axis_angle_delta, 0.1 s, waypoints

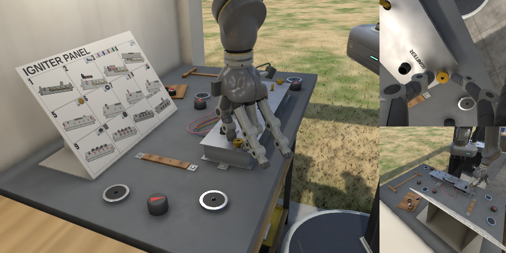R 480 173 72, 0 0 -100, -52 85 0, 31, tips 0 -28 176, 30 122 159, 0 26 178, -30 123 159. Base. Camera 538 795 428, 8 -89 -46, -100 -5 -8

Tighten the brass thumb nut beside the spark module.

position: 0.0 0.0 0.0; rotation: 0.06 0.03 -1.00 0.4; gripper: 2.2; thumb: 0.0 0.8 0.0; index: 0.0 0.3 -0.3; middle: 0.0 -0.8 0.0; ring: 0.0 0.3 -0.3
base: 0.0 0.0 0.0
